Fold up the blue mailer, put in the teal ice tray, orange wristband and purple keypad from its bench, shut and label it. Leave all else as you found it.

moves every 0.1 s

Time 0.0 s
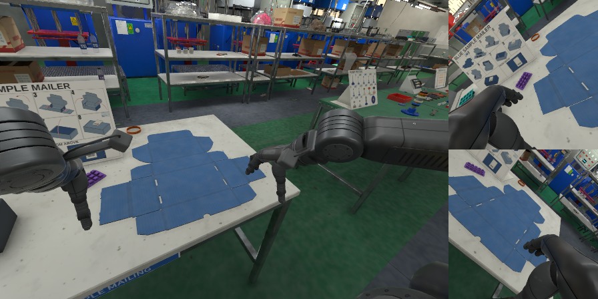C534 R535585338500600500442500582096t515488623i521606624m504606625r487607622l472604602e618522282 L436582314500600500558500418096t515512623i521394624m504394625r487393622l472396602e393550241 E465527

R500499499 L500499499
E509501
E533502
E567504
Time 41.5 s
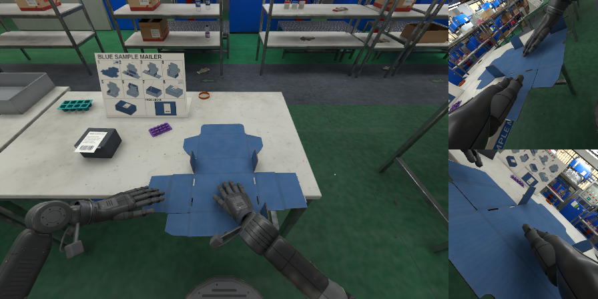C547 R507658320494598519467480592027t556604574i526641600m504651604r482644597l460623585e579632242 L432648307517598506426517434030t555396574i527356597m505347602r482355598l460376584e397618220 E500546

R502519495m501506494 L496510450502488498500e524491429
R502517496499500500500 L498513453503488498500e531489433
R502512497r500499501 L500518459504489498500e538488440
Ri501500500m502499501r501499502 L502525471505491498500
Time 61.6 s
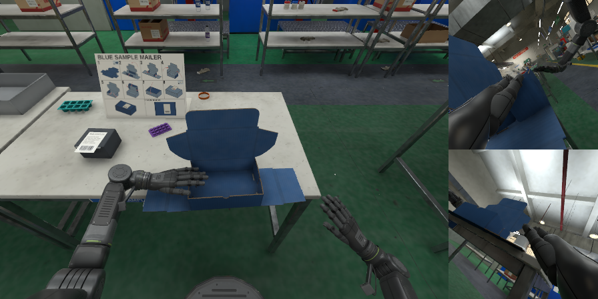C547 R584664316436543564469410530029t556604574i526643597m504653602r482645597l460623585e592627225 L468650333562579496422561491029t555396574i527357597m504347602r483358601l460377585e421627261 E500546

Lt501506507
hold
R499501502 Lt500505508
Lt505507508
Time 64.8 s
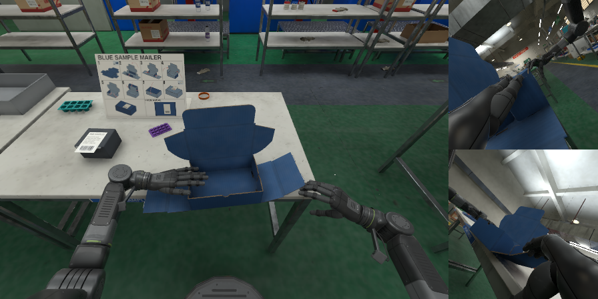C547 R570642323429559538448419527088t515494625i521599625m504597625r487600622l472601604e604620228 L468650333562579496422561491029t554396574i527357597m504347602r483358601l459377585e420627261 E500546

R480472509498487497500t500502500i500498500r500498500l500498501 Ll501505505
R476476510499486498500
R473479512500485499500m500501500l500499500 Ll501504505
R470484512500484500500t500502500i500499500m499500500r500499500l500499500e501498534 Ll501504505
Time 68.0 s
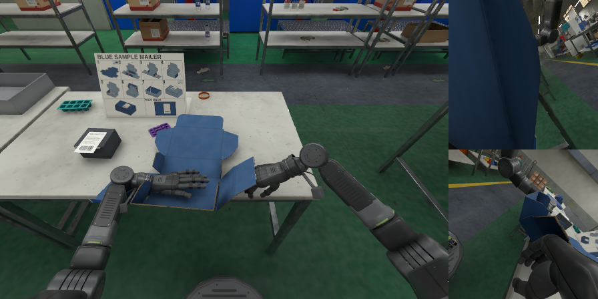C547 R529641328481598499402481494027t515528624i521567626m504572625r488570622l473573609e603610271 L468653332560580495420559490029t556396574i527357597m504347602r483358601l460378585e421627260 E500546

R498503499501500487500i500498500m500495500r500496500l500495500
R498504499501500488500i500499500m499500500
R499504500501500488500t500506499i500497499m500501500r500498500
R500505499501500488500t500501500i500499500m500498500l500499500
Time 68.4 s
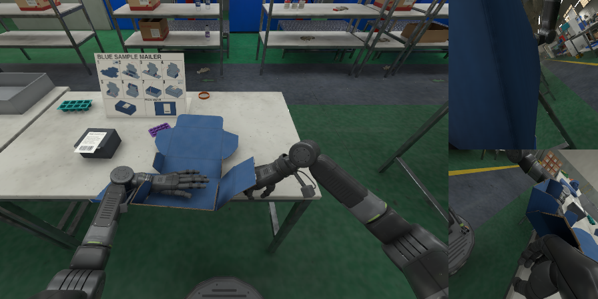C547 R529644328502600501400502494021t515530624i521565625m504569625r488566622l472568609e602608275 L468654332560580495420559490029t556396574i527357597m504347602r483358601l460378585e421627260 E500546

R500504499501500489500t500503499i500497499m500498499r500496500l500497500
R500503499500500493500t501514496i500492498m500495499r500497500
R500500500500500497500t500502501i500497501m500496501r500495500l500496500
Ri500499501m500497501l500497500
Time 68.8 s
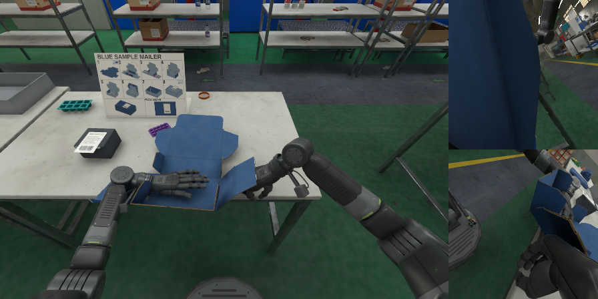C547 R530645328511599501401511494010t516536623i521560625m504564625r488561622l472564609e600607278 L468654332560580495420559490029t556396574i527357597m504347602r483358601l460378585e421627260 E500546

R501500499t499496502i500499501m500496500r500495500l500495500
Rt500502501i500496500m500495500
R501500499500500499500t500504500i500495500m500495500r500495500l500495500
Rt500505500i500495500m500495500r500494500l500495500
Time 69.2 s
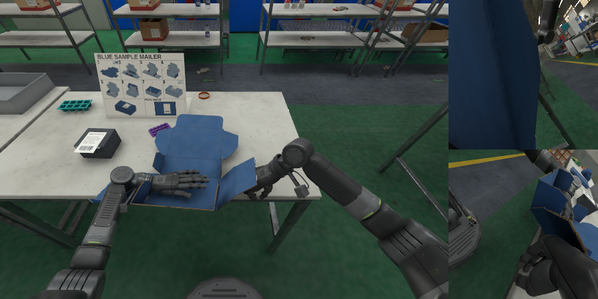C547 R530645328511599501401511494006t515536624i521556625m504558625r488556622l472558609e600607278 L468654332560580495420559490029t556396574i527357597m504347602r483358601l460378585e421627260 E500546

Rt500505500i500495500m500495500r500494500l500495500
R502499500500500504500t500504500i500495500m500495500l500495500
R503498500500500509500t500505500i500496500m500495500
R504498500500500512500t500508497i500495498m500497499
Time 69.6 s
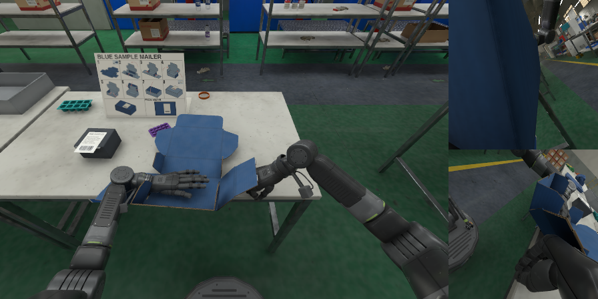C547 R530645328503600501400503494000t515541625i521552626m504552625r488551622l472553609e601607276 L468654332560580495420559490029t556396574i527357597m504347602r483358601l460378585e421627259 E500546

R504497500499500512500t502521491i499488495m500494497
R504498499499500512500t503525489i499486494m500494497
R504499500499500512500t502514495i499490497m500497499
R504499500499500512500t501503499i499495498m501500500
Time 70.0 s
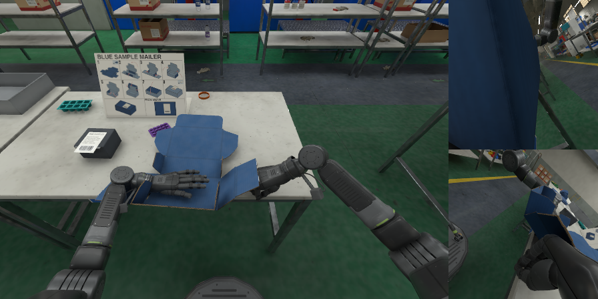C547 R531644328485599499401485494000t514546623i522552626m504551625r488551622l472553609e604609271 L468654332560580495420559490029t556396574i527357597m504347602r483358601l460378585e421627260 E500546

R503499500500500511500t500499500i498497499
R501499499500500507500i499498499
R500499499
Rm499500500
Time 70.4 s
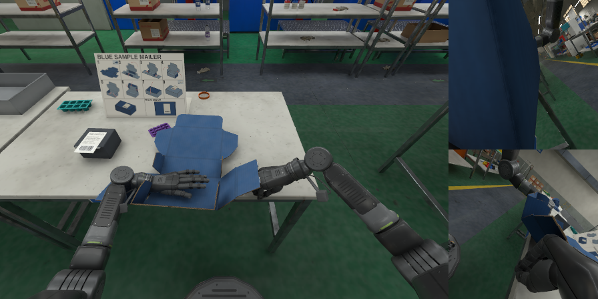C547 R531644328477597499403477494000t514541624i521550625m505551625r488551622l472553609e604610268 L468654332560580495420559490029t556396574i527357597m504347602r483358601l460378585e421627260 E500546

R500499500
R501499500t501504498i501500500 L500499500
R508498498 L498494501
R517497496 L496490503
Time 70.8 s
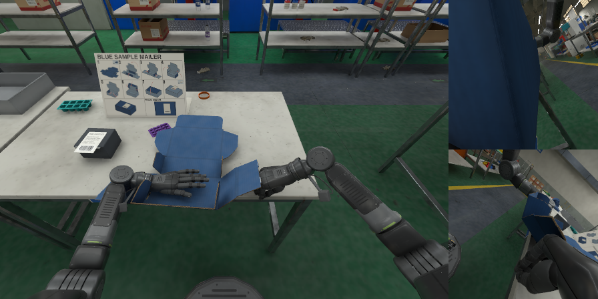C547 R534644328477597499403477494000t514541624i522549625m504551625r488551622l472553609e605610268 L468652332560580495420559490029t556396574i527357597m504347602r483358601l460378585e421627260 E500546

R522496495 L495487503
R522496496i500501500 L496484503
R521496496 L497469502
R520496496i500502500 L496454502
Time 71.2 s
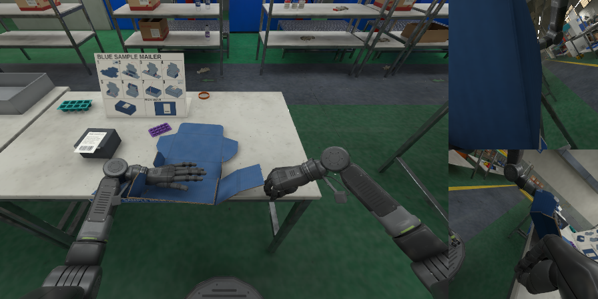C547 R543643326477597499403477494000t514541623i522549625m504551625r488551622l472553609e610607264 L466642334560580495420559490029t556396574i527357597m504347602r483358601l460378585e419626261 E500546

R515495497500503501500t501501499i500506501m500501500r500501500l500502500 L493446501500499501500
R508494498500505503500t500498500i501508502m500503501r500503500l500503500 L487448501500499503500
R504493498501506503500t500491501i501512502m500508501r500508500l500506500 L473461500501497506500
R504493498501506503500t500495501i501506500m500504501r500504500 L457474501502495509500r500501500
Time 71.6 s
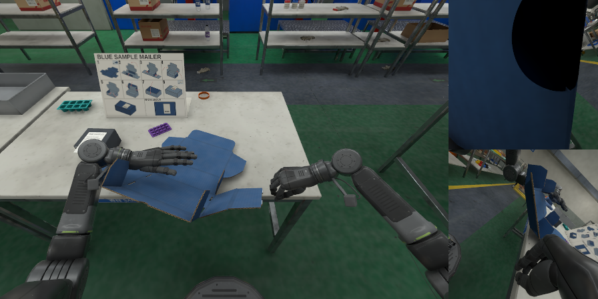C547 R546640326473596502404473500004t514536624i522555627m504556625r488556622l472557609e614606260 L457624334555583498417554488029t556396574i527357597m504347602r483358601l460378585e412622264 E500546

R504493498501507503500t501492500i500510500m500507500r500507500l501507500 L449484501502495510500r499497496
R504493498500507504500t501499500i500505500m500501500r500501500l500503500 L448488501501495511500t501500500
R505493498500507504500t501495500i499507499m500506500r500506500l500507500 L448489501501494511500t501500500
R505493498501506504500t500498500i499502499m500503500r500503500l500503500 L447489501502494511500
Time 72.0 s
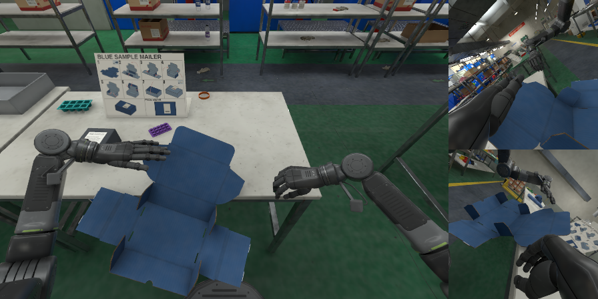C547 R548638325469595504405469509013t514532624i522562627m504559625r488560622l472562609e617605255 L438620335543590503411543482029t557396574i527357597m504347602r482358602l460378585e400615263 E500546

R505494498501506503500t500493500i499506499m500508500r500508500l500508500 L447492500502493511500t499500500r500497496
R504494498501507503500t500498500i500502500m500502500r500503500l500502500 L448496497500492512500t501500500
R504493498501507504500t501494501i500506500m500507500r500507500l500506500 L452505492498489512500t499500500
R505493498501506504500t501498501i500501500m500502500r500502500l500502500 L456514487497486511500
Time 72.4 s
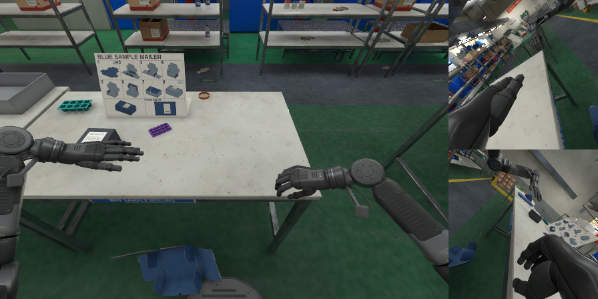C547 R550635325464593510409463518026t515526625i521568626m504567625r488568622l472569609e619604249 L413620333525596508409526469029t556396574i527357597m504347602r483358601l460378585e390609258 E500546

R505494498500506504500t500494500i500506500m500507500r500507500l500507500 L459519484496485510500t499500500
R505494498500507503500t500499500i500501500m500501500r500501500l500501500 L462522484496485510500
R505493499501507503500t500494500i500506500m500506500r500506500l500506500 L470528487497487508500
R505493499501506504500t500499500i500501500m500501500r500501500l500501500 L480534490498489506500
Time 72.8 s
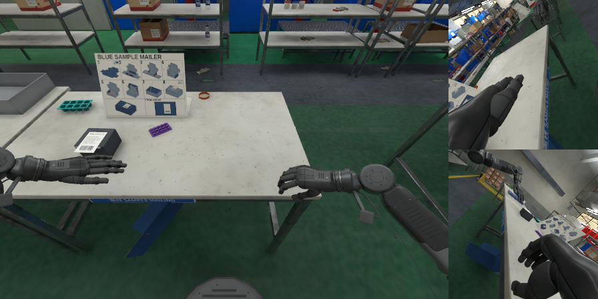C547 R552632325461591514413459527035t515522625i521572626m504572626r488573622l472575610e621603244 L398631327512599506415513449029t555396574i527357597m504347602r483358601l460378585e386608246 E500546

R505494499501506504500t500494500i500506500m500506500r500506500l500506500 L491537494499492504500
R505494499500507504500t500499500i500501500m500501500r500501500l500501500e506494488 L498539496499495502500
R505494499500507503500t500494500i500506500m501506500r500506500l501506500e506494488 L502538498500497500500
R505494499501506503500t500494500i500505500m501506500r500505500l501506500e504496488 L503538498500497500500
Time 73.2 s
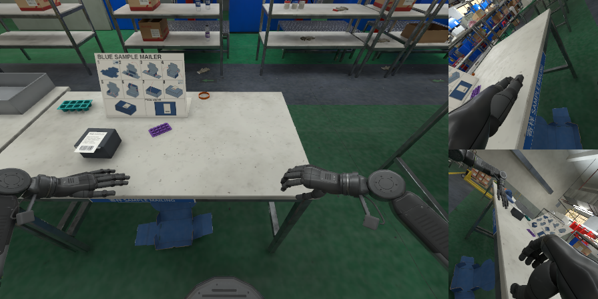C547 R554629324458589519418454534044t515517625i521577626m504577626r488577622l472580610e623601239 L397647326509599506419511443029t555396574i527357597m504347602r483358601l460378585e390613239 E500546

Rm500505500 L502531499
R501499500500501501500 L501525499
L500521501
L500520501
